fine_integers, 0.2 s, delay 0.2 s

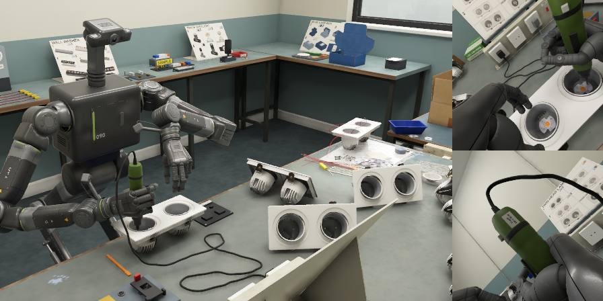R 505 -121 961, 30 94 15, 88 -33 35, 0, tips 21 35 120, 19 44 118, 6 45 79, -10 40 76, -24 40 70. L 455 -19 920, -2 -9 -100, -96 28 0, 57, tips 15 -10 125, 23 -82 125, 6 -83 125, -10 -40 66, -21 -39 60. Base. Camera 1492 -877 1572, -63 68 -37, 73 69 1
50539,-12051,96053,-11726,-12402,-17844,0,2073,3476,11987,1949,4441,11765,564,4531,7933,-1004,3973,7573,-2378,3987,7034,45539,-1918,91984,18376,-24571,880,5726,1518,-1019,12453,2320,-8236,12547,617,-8252,12514,-991,-4022,6599,-2114,-3868,5987,0,0,0

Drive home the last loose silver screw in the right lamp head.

50618,-12114,97353,-11707,-12423,-17864,0,2084,3346,11997,1901,4523,11740,560,4538,7855,-1010,3973,7490,-2378,3990,6954,45540,-1911,91985,18375,-24569,883,5753,1509,-1030,12454,2317,-8254,12547,611,-8229,12508,-1000,-4030,6596,-2069,-3859,6033,-2,12,0
